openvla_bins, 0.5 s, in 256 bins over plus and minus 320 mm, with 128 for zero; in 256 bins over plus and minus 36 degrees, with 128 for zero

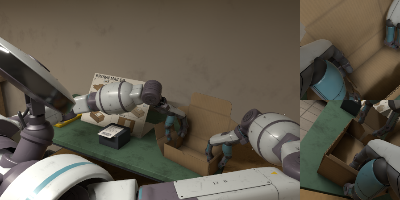R 286 268 1032, -4 94 35, -75 -26 61, 13, tips 22 44 151, 30 78 154, 6 78 154. L 120 164 1134, 2 95 30, -82 18 -54, 52, tips 21 -22 153, 30 -94 154, 6 -94 155. Base. Camera 1470, 3 -94 -34

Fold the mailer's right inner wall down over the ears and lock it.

130 128 127 131 127 131 1 128 130 127 128 126 127 128 126 127 128 128 128 128 128 128 112 128 128 128 128 128 128 128 128 128 128 128 128
